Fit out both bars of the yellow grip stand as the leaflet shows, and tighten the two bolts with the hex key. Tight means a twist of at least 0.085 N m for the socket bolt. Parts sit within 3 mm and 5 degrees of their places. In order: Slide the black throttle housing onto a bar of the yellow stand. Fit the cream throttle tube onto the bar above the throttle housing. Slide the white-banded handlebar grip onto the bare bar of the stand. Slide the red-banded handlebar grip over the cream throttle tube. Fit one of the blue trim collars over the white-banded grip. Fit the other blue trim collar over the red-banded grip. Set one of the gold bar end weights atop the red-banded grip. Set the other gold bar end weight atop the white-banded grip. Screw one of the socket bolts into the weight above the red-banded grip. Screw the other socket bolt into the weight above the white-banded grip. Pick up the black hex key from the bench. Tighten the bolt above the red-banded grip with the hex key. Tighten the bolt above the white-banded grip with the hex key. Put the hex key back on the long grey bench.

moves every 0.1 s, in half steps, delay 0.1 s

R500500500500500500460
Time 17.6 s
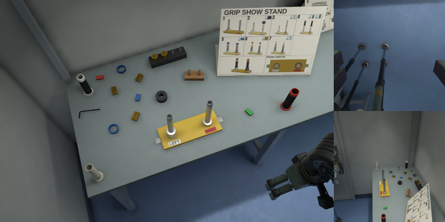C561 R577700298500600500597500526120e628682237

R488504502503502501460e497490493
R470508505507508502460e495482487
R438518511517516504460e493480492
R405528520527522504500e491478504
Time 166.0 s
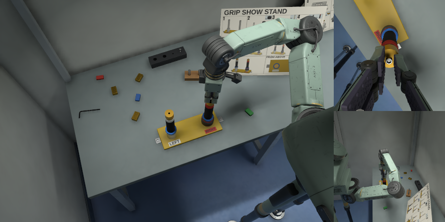C561 R529717382500600500509500600010e605685421

R501500497500586500500e531442475
R501500497500610500500
R501500497500614500500e522458479
R501500497500616500500e509484490
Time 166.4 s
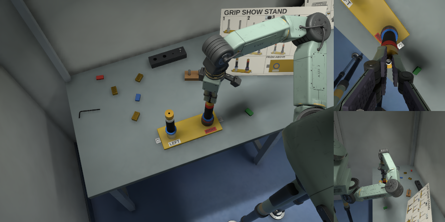C561 R529717382500600500546500589007e610676417

R501500497500612500500e500500500
R499500498500614500500e497504503
R499500498499612498500e498500501
R499500498498612501500e501498497
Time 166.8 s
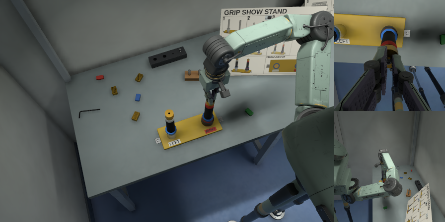C561 R529717382500600500596500527007e611674416

R499500498500612500500e500502500
R499500498500612500500e497504503
R499500498500612500500e498500501
R499500498500614500500e502496499
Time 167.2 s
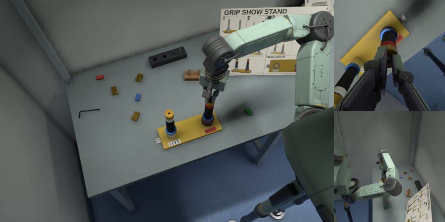C561 R529717382500600500586500450006e610674416

R499500498500614500500e500500500
R500500500500612500500e499504503
R500498500500612500500e500502500
R500498500500614500500e501496497
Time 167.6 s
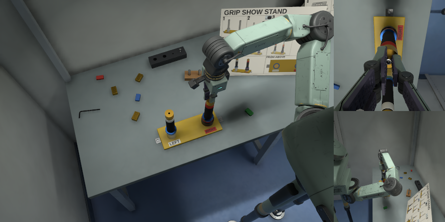C561 R529717382500600500524500403006e610674416

R500498500500614500500e500500500
R500498500500612500500e497504503
R500498500500616500500e500500500
R500498500500614500500e501496497
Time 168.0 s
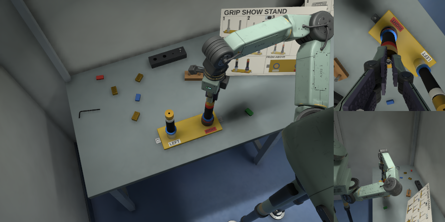C561 R528717382500600500447500416006e610674416

R500498500500614500500e500500500
R500498500497614499500e499504503
R500498500497614499500e500500500
R500498500500612500500e503494497
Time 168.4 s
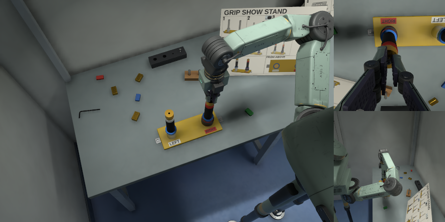C561 R528717382500600500402500481006e610674416

R502498499502610499508e508480488
R502498499500600500500e505486492
R500498500500576500500
R500500500500540500500e503494497
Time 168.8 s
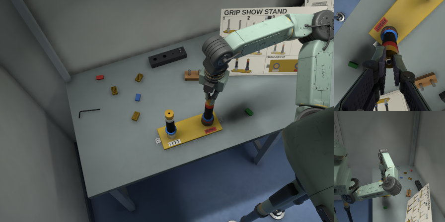C561 R529717382500600500416500554013e611672415

R500502500
R500502500
hold
hold
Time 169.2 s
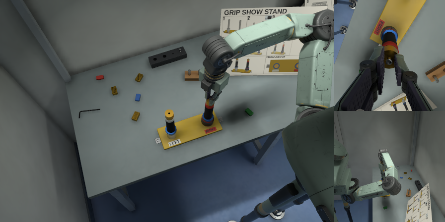C561 R528717382500600500426500568015e612671414

hold
R500500500500454500500
R500500500500410500500
R500500500500384500500e466568535
R500500500500386500500e473548524
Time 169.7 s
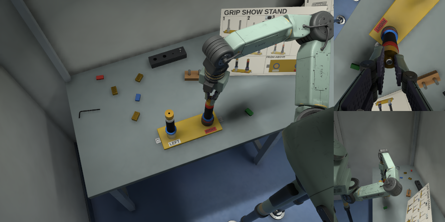C561 R529717382500600500409500542015e610676417

R499500498500384500500e480532514
R499500498500384500500e491510504
R500500500500384500500e498502501
R500500500500384500500e500498500
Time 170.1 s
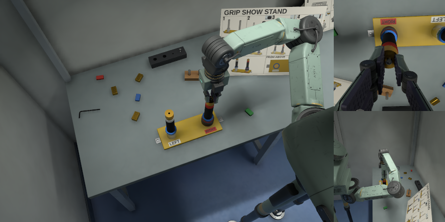C561 R528717382500600500407500463015e606684420

R502500499500382500500e500500500
R502502499500382500500e504496499
R500500500501386502500e506494498
R500500500501384502500e502500499
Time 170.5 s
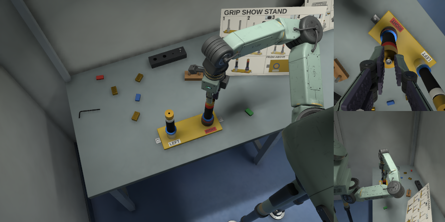C561 R529717382500600500464500407015e606683420

R502500499500382500500e501504502
R502500499500384500500e502498499
R500498500500386500500e504494499
R501500502500384500500e502500499
